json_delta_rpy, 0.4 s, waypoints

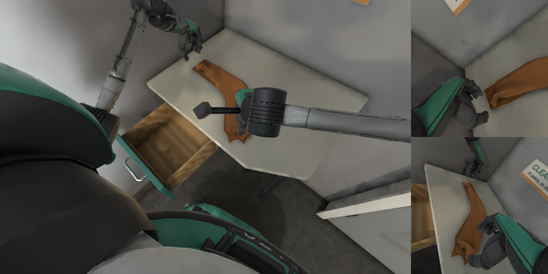R 397 117 846, 5 3 -100, 90 43 5, 62, tips 15 8 124, 21 85 126, 4 85 125, -13 86 122, -28 88 109. L 571 385 852, 0 0 -100, -98 20 0, 38, tips 15 -21 124, 21 -74 125, 4 -75 125, -12 -75 121, -28 -77 110. Base. Camera 121 37 1262, 39 29 -88, 50 -87 -7

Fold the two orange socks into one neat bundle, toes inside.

{"right": {"position": {"x": 4.0, "y": 8.1, "z": -23.1}, "rotation": {"roll": 0.0, "pitch": 0.0, "yaw": -0.5}, "thumb": {"thumb_x": 0.1, "thumb_y": -0.2, "thumb_z": 0.0}, "index": {"index_x": -0.1, "index_y": 0.1, "index_z": 0.0}, "middle": {"middle_x": 0.0, "middle_y": 0.2, "middle_z": 0.0}, "ring": {"ring_x": 0.0, "ring_y": -0.2, "ring_z": 0.0}, "little": {"little_x": 0.1, "little_y": 0.0, "little_z": 0.0}}, "left": {"position": {"x": 0.3, "y": -0.3, "z": -0.7}, "rotation": {"roll": 0.0, "pitch": 0.0, "yaw": 0.1}, "grip": 0.41, "thumb": {"thumb_x": -0.1, "thumb_y": 1.8, "thumb_z": -0.2}, "index": {"index_x": 0.0, "index_y": 0.0, "index_z": 0.2}, "middle": {"middle_x": 0.0, "middle_y": 0.7, "middle_z": -0.2}, "ring": {"ring_x": 0.0, "ring_y": 0.5, "ring_z": 0.0}, "little": {"little_x": 0.1, "little_y": -0.2, "little_z": 0.0}}, "base": {"forward": 0.1, "left": -0.1, "turn_left": 0.0}}
